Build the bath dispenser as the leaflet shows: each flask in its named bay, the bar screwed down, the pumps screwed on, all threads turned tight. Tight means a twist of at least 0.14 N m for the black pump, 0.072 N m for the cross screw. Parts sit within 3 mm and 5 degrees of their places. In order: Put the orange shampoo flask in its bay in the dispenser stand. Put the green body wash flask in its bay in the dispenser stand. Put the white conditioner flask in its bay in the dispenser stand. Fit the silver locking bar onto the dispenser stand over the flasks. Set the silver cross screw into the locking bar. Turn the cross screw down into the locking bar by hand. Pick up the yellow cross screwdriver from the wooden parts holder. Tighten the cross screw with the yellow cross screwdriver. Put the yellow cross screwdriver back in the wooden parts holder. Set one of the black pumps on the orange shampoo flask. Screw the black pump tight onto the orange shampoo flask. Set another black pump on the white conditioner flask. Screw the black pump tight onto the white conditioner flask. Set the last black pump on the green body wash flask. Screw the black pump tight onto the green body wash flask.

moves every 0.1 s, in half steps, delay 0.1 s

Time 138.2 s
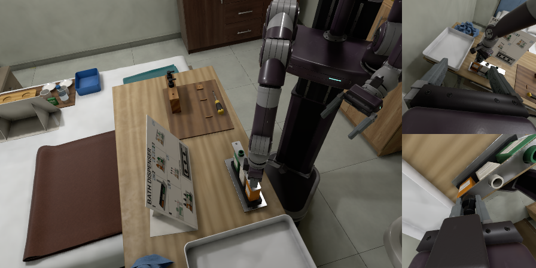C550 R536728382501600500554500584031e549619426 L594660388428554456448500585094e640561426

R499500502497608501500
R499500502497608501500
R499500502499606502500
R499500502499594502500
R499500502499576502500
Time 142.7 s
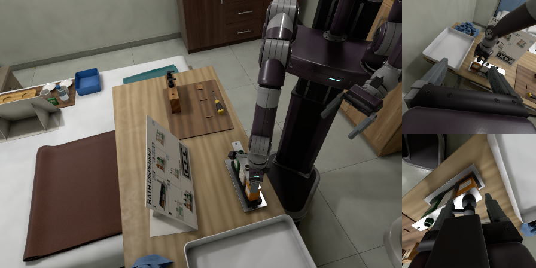C550 R536728382500600500516500401072e549619426 L594660388428554456448500585094e640561426

R501498503499392502500
R499498502499398502500
R499498502500412500500
R501498503500438500500
R501498503500470500500
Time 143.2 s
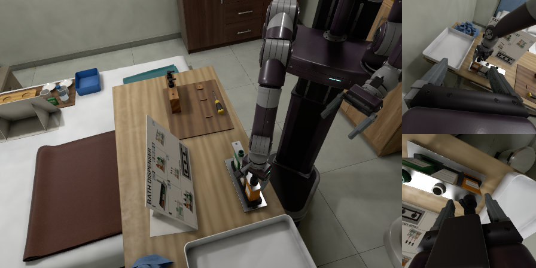C550 R536728382500600500584500445072e549619426 L594660388428554456448500585094e640561426

hold
hold
R499498502500502500460
R501498503500502500460
R501498503500500500460
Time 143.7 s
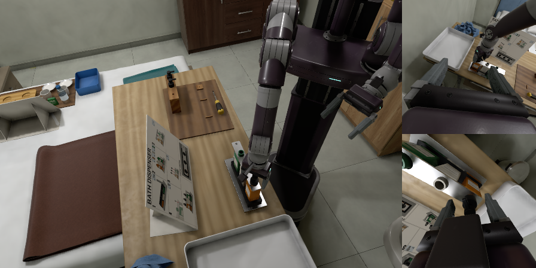C550 R536728382500600500585500448040e549619426 L594660388428554456448500585094e640561426

R502498501500500500460
hold
hold
hold
hold
R499498502498532499500
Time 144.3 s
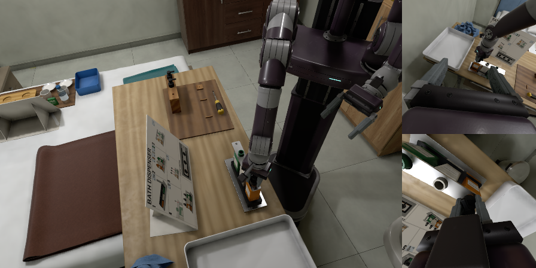C550 R536728382500600500585500448031e549619426 L594660388428554456448500585094e640561426

R499498502498564499500
R499498502500588500500
R501500503500602500500
R501500503497608501500
R501500503497608501500
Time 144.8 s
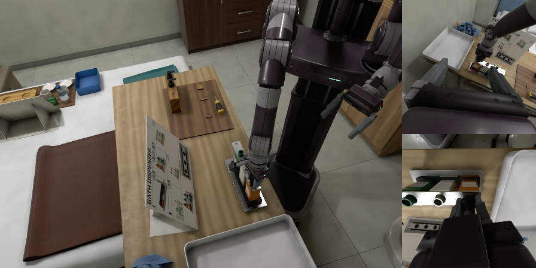C550 R536728382500600500512500401031e549619426 L594660388428554456448500585094e640561426

R499500502500610500500
R500500500498608499500
R500500500498610499500
R499500502498610499500
R499498502498608499500
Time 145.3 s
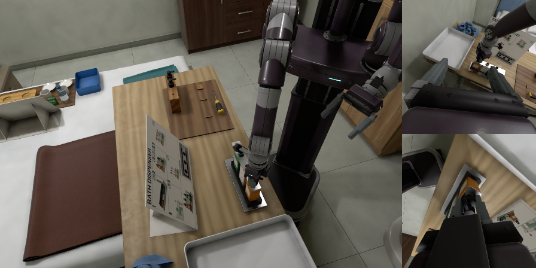C550 R536728382501600500429501429031e549619426 L594660388428554456448500585094e640561426

R499498502499608502500
R500500500499610502500
R500500500498608499500
R499498502498608499500
R499498502500608500500
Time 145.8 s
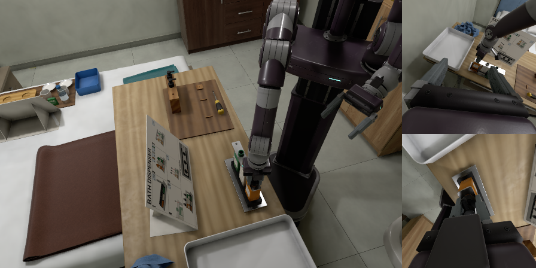C550 R536729382501600500405501531031e549619426 L594660388428554456448500585094e640561426

R499500502500610500500
R499500502499610502500
R499498502499608502500
R501500503500606500500
R499500502500608500500
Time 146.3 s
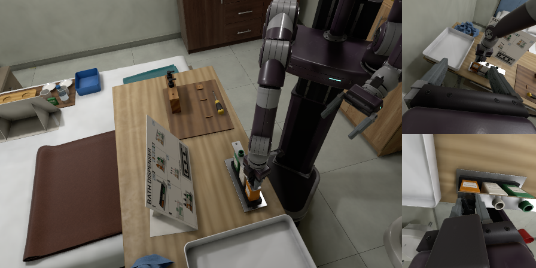C550 R536729382500600500476500597031e549619426 L594660388428554456448500585094e640561426

R499500502498610499500
R501500503497610501500
R501500503499608502500
R499500502500608500500
R499500502498608499500
